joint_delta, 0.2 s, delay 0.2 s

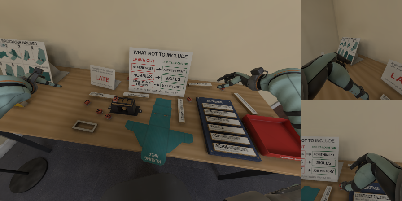R joints 0 65 32 117 92 -76 86, 468 -431 1038, 40 58 -71, 82 -57 -1, 27, tips 13 12 104, 13 66 106, 5 37 62. L joints 40 67 -18 111 50 -85 131, 611 361 1034, 64 -28 -72, -57 -80 -19, 60, tips 13 11 103, 13 -88 104, 5 -36 62. Torso joints 223. Base. Camera 153 -17 1343, 64 -15 -75, -19 -98 3

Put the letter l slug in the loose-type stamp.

R500499500500500500500501t500500500i500500500m500500500 L519464475488589411571501t500500500i500499500m500500500 B500500500
